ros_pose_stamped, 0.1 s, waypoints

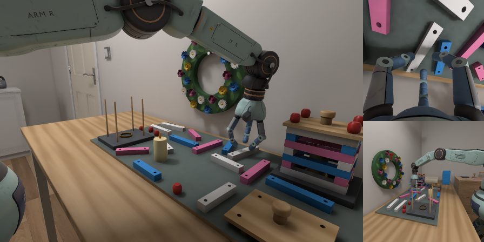R 630 -219 50, 2 12 -99, 15 98 12, 42, tips 0 -29 146, 25 14 147, -25 14 147. Base. Camera 53 -525 283, 67 70 -25, 73 -69 1
pose: {position: {x: 0.6301, y: -0.2185, z: 0.0497}, orientation: {x: 0.076, y: 0.995, z: 0.060, w: 0.007}}
gripper: {position: 0.0420}
thumb: {thumb_x: 0.0000, thumb_y: -0.0293, thumb_z: 0.1463}
index: {index_x: 0.0250, index_y: 0.0144, index_z: 0.1467}
middle: {middle_x: -0.0251, middle_y: 0.0144, middle_z: 0.1467}
base: {forward: 0.0000, left: 0.0000, turn_left: 0.000}

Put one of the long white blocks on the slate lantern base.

pose: {position: {x: 0.6315, y: -0.2203, z: 0.0296}, orientation: {x: 0.079, y: 0.995, z: 0.063, w: 0.006}}
gripper: {position: 0.0317}
thumb: {thumb_x: 0.0000, thumb_y: -0.0254, thumb_z: 0.1462}
index: {index_x: 0.0201, index_y: 0.0114, index_z: 0.1467}
middle: {middle_x: -0.0201, middle_y: 0.0114, middle_z: 0.1467}
base: {forward: -0.0001, left: -0.0002, turn_left: 0.000}
